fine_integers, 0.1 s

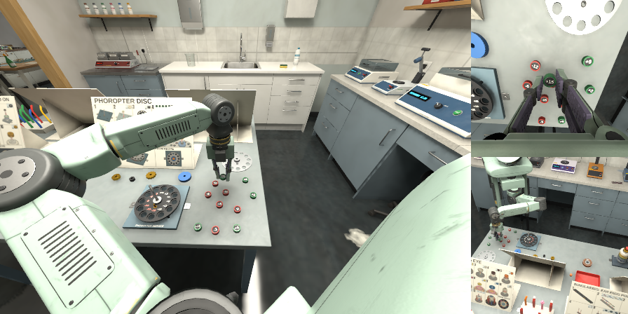R 582 -235 75, 1 0 -100, -52 -86 0, 22. Base. Head -34 40. Camera 226 -48 493, 63 -43 -64, -56 -83 0
58202,-23508,7537,30229,-8434,109,2214,0,0,0,-6001,7004

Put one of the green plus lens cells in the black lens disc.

58416,-19656,9537,29302,-11300,-26,0,2,28,0,-5996,7003
